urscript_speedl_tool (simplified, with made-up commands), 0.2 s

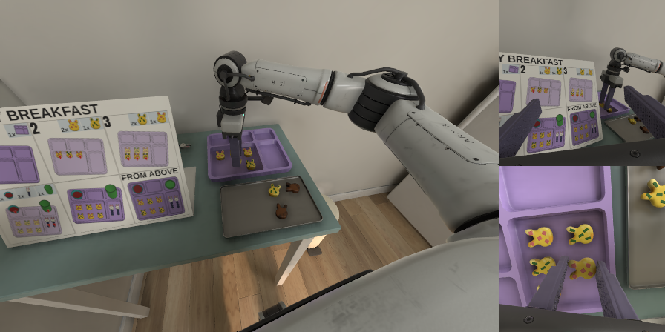R -40 365 404, 0 100 0, -6 0 -100, 43. L -367 159 54, 41 6 91, 86 -34 -37, 128. Base. Head -20 45. Camera 1263, 0 71 71, 100 0 0

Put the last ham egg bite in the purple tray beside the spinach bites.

right: speedl(in_tool([0.001, -0.002, 0.000, 0.02, 0.00, 0.02]), a=5)
right: rq_move(173)
left: speedl(in_tool([0.000, 0.000, 0.000, 0.00, 0.00, 0.00]), a=5)
left: rq_move(0)
set_base([0.000, 0.000, 0.00])
set_head([0.00, 0.00])
